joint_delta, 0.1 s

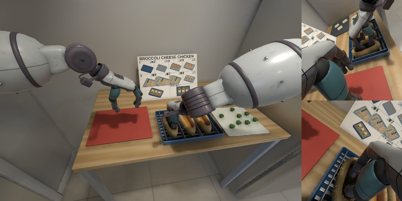R joints -23 134 36 135 45 -54 102, 609 -177 918, 0 0 -100, 100 2 0, 9, tips 22 38 153, 24 78 155, 9 55 81. L joints 133 47 -101 115 103 -49 -9, 639 35 1029, -1 1 -100, -29 96 1, 67, tips 22 -14 153, 30 -101 155, 6 -102 155. Torso joints 405. Base. Camera 232 -12 1369, 78 -11 -61, -14 -99 0

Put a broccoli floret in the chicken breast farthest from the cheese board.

R507505502489541510473494t501503499i500497499m500499500 L502500501500501498500501t500500500i500500500m500499500 T498 B500500500
